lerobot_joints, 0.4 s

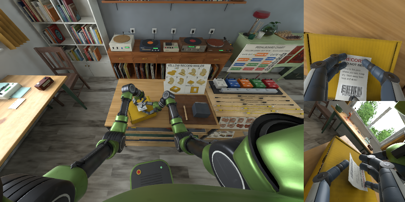R joints 1 16 78 45 -110 -50, 556 -20 107, 16 95 -25, 62 11 78, 23, tips 0 -21 146, 12 19 147, -12 19 146. L joints -17 28 76 32 -80 117, 642 4 84, 10 4 -99, 21 -98 -2, 35, tips 0 27 145, 12 -26 147, -12 -25 147. Torso joints 697. Base. Head -10 54. Camera 103 -12 834, 58 -10 -81, -17 -99 0
{"right_j1.pos": 0.6, "right_j2.pos": 16.2, "right_j3.pos": 78.4, "right_j4.pos": 44.6, "right_j5.pos": -109.8, "right_j6.pos": -50.4, "right_grip.pos": 18, "right_thumb_x.pos": 0.0, "right_thumb_y.pos": -21.1, "right_thumb_z.pos": 145.8, "right_index_x.pos": 11.5, "right_index_y.pos": 19.4, "right_index_z.pos": 146.6, "right_middle_x.pos": -11.5, "right_middle_y.pos": 19.0, "right_middle_z.pos": 146.4, "left_j1.pos": -16.6, "left_j2.pos": 27.5, "left_j3.pos": 76.1, "left_j4.pos": 31.5, "left_j5.pos": -79.9, "left_j6.pos": 117.3, "left_grip.pos": 28, "left_thumb_x.pos": 0.0, "left_thumb_y.pos": 26.7, "left_thumb_z.pos": 145.2, "left_index_x.pos": 11.5, "left_index_y.pos": -25.7, "left_index_z.pos": 146.5, "left_middle_x.pos": -11.5, "left_middle_y.pos": -25.3, "left_middle_z.pos": 146.5, "t1.pos": 697.2, "forward.pos": 0.0, "left.pos": 0.0, "turn_left.pos": 0.0, "pan.pos": -9.9, "tilt.pos": 53.9}

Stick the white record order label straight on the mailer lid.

{"right_j1.pos": 0.8, "right_j2.pos": 15.1, "right_j3.pos": 79.7, "right_j4.pos": 44.7, "right_j5.pos": -110.3, "right_j6.pos": -50.3, "right_grip.pos": 18, "right_thumb_x.pos": 0.0, "right_thumb_y.pos": -21.3, "right_thumb_z.pos": 145.8, "right_index_x.pos": 11.5, "right_index_y.pos": 19.4, "right_index_z.pos": 146.3, "right_middle_x.pos": -11.5, "right_middle_y.pos": 19.2, "right_middle_z.pos": 146.3, "left_j1.pos": -16.7, "left_j2.pos": 27.5, "left_j3.pos": 74.9, "left_j4.pos": 31.1, "left_j5.pos": -79.1, "left_j6.pos": 117.0, "left_grip.pos": 36, "left_thumb_x.pos": 0.0, "left_thumb_y.pos": 35.6, "left_thumb_z.pos": 147.2, "left_index_x.pos": 11.5, "left_index_y.pos": -26.5, "left_index_z.pos": 147.0, "left_middle_x.pos": -11.5, "left_middle_y.pos": -28.8, "left_middle_z.pos": 147.5, "t1.pos": 696.6, "forward.pos": 0.0, "left.pos": 0.0, "turn_left.pos": 0.0, "pan.pos": -9.9, "tilt.pos": 53.9}
